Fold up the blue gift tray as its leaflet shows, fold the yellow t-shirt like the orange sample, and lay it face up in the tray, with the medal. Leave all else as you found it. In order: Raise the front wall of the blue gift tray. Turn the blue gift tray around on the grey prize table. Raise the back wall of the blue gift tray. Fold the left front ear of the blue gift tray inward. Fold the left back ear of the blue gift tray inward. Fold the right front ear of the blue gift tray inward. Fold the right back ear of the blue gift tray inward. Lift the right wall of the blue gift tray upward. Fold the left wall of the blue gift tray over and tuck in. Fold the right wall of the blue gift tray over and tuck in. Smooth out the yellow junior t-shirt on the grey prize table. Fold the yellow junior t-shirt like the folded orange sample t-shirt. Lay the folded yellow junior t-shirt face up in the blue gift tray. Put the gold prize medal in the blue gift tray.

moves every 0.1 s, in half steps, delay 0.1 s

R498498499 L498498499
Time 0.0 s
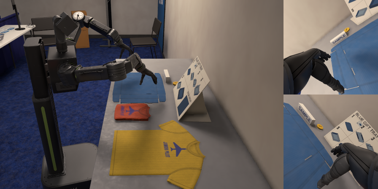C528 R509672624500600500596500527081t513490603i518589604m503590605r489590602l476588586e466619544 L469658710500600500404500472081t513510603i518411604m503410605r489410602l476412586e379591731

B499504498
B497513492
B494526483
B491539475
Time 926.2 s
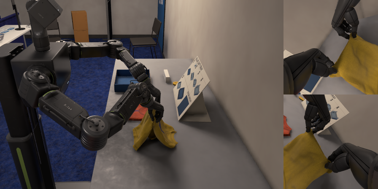C528 R515660498499600500590500544001t514531605i518544606m508545606r489538602l477540592e458625421 L514660529500600500408500540000t515468605i519455606m507456606r490462602l477460592e457608605

R497454500e514448493 L498452499501500498500
R497454500e512448495 L497452497
R497456500e511458499 L497456500
R498468499 L497468500
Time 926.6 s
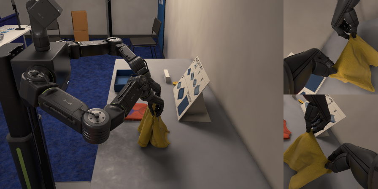C528 R514653498500600500590500544001t514531605i518544606m508545606r489538602l477540592e459618420 L514653528500600500408500540000t515468605i519455606m507456606r490462602l477460592e457605606

hold
hold
hold
R497498500
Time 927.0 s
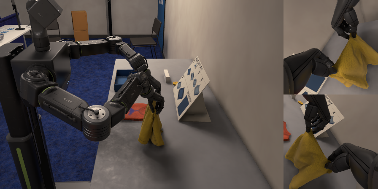C528 R515650498499600500590500544001t514531605i518544606m508545606r489538602l477540592e460615420 L514650529500600500408500540000t515468605i519455606m507456606r490462602l477460592e457603606

hold
hold
hold
hold
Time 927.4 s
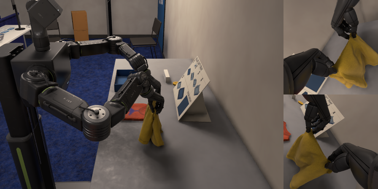C528 R514650498499600500590500544001t514531605i518544606m508545606r489538602l477540592e460615420 L514650528500600500408500540000t515468605i519455606m507456606r490462602l477460592e457603606

hold
hold
hold
hold
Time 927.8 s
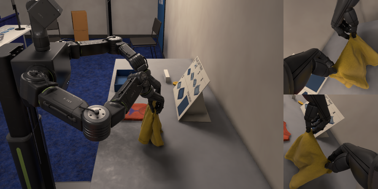C528 R514650498499600500590501544001t514531605i518544606m508545606r489538602l477540592e460615420 L514650528500600500408500540000t515468605i519455606m507456606r490462602l477460592e457603606

hold
hold
hold
hold
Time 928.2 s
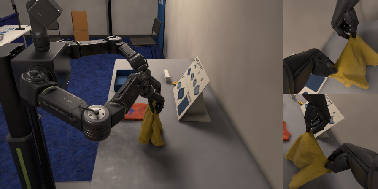C528 R514650498499600500590501544001t514531605i518544606m508545606r489538602l477540592e460615420 L514650528500600500408500540000t515468605i519455606m507456606r490462602l477460592e457603606

hold
hold
hold
hold
R497484500e504480501 L497484500
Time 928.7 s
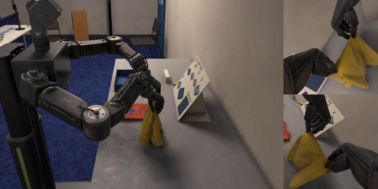C528 R514650498499600500590501544001t514531605i518544606m508545606r489538602l477540592e460615420 L514650528500600500408500540000t515468605i519455606m507456606r490462602l477460592e457603606

R497468500e504466495 L497468500
R497456500e507450498 L497456500
R497452500e505446497 L497452500
R497452500e504454498 L497452500
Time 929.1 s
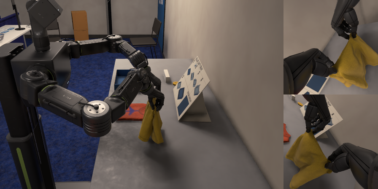C528 R514645498499600500590500544001t514531605i518544606m508545606r489538602l477540592e461610420 L514645528500600500408500540000t515468605i519455606m507456606r490462602l477460592e457601606

R497452500e504454501 L497454500
R497452500501502498500e504456501 L497454500
R497452500 L497454500
R497452500e500456503 L497452500
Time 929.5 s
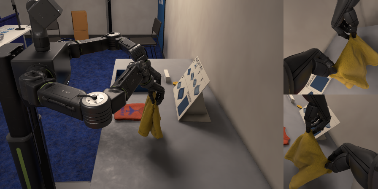C528 R514637498500600501590500544001t514531605i518544606m508545606r489538602l477540592e461602419 L514637528500600500408500540000t515468605i519455606m507456606r490462602l477460592e457597606

R497454500e499454502 L497452500
R497454500 L497454500
R497454500 L498456499
R497468500 L497470500
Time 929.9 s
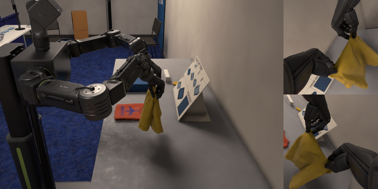C528 R514629498500600501590499544001t514531605i518544606m508545606r489538602l477540592e461594419 L514629528500600500408500540000t515468605i519455606m507456606r490462602l477460592e457593605

hold
R497494500
hold
hold
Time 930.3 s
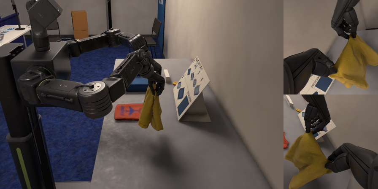C528 R514626498500600501590500544001t514531605i518544606m508545606r489538602l477540592e461592419 L514626528500600500408500540000t515468605i519455606m507456606r490462602l477460592e457592605

L497498500
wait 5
R500500500 L500500500
R515504497 L515504497
R532510496 L532510496
R545516493498498499500 L546516494
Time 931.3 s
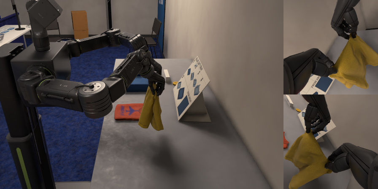C528 R515626498500600501590499544001t514531605i518544606m508545606r489538602l477540592e461592420 L514626528500600500408500540000t515468605i519455606m507456606r490462602l477460592e458592605

R550518493 L551518495500498500500
R550518493 L549518494e516508472
R548516493500500500500 L549516494e516506469
R548516493 L549516494e517504464
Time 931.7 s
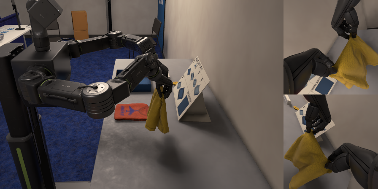C528 R525630497500600500590500545001t514531605i518544606m508545606r489538602l477540592e463594423 L524630527499600500408499540000t515468605i519455606m507456606r490462602l477460592e461594599

R548518493 L549518494
R548518493498500499500 L548518496
R548522493e514506527 L546522494
R542526496 L542528496
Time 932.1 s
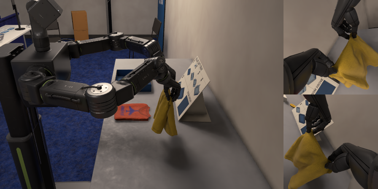C528 R533633496500600500590500544001t514531605i518544606m508545606r489538602l477540592e465597426 L532633526499600500408499540000t515468605i519455606m507456606r490462602l477460592e463595594

R538532495 L538534498
R537536497 L535536498
R535538495 L537538497
R537538497 L537538497
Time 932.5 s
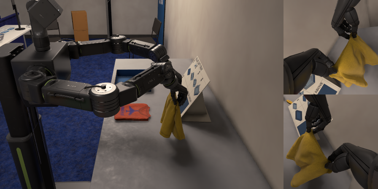C528 R541639495500600499590500545001t514531605i518544606m508545606r489538602l477540592e467599431 L540639525499600500408499540000t515468605i519455606m507456606r490462602l477460592e466599587

R537538497 L537538497
R537538497 L535538498
R534536497 L535538498
R528540497 L530542499
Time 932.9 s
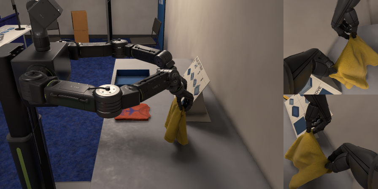C528 R548646495500600499590500545001t514531605i518544606m508545606r489538602l477540592e469603437 L547646525499600500408500540000t515468605i519455606m507456606r490462602l477460592e467603581

R521542497 L521546499
R511548499 L510548500
R506550499 L503550500
R493544502 L493544502500500500500
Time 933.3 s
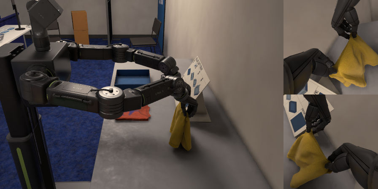C528 R552653494500600499590500544001t514531605i518544606m508545606r489538602l477540592e470606439 L551653524500600500408500540000t515468605i519455606m507456606r490462602l477460592e468606577

R482532500500500500500 L483534502
R464516499e492502475 L466516500
R452502499 L450500500e493496543
R444492498 L443492500e493486546
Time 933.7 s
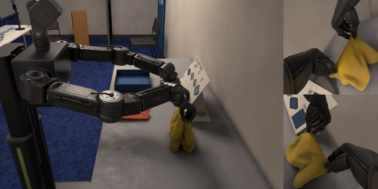C528 R550660494500600499590500545001t514531605i518544606m508545606r489538602l477540592e469610438 L550660524500600500408500540000t515468605i519455606m507456606r490462602l477460592e467610578

R442488498 L442488501e491486545
R442488498 L442488501
R443488500 L443488500
R443492500 L443494500
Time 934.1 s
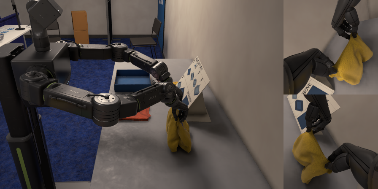C528 R539658494501600499590500544001t514531605i518545606m508545606r489538602l477540592e466608428 L539658524500600500408500539000t515468605i519455606m507456606r490462602l477460592e465607589

R443498500 L443500500
R444508498 L443506500
R446514499 L443514500
R446518499 L446518499
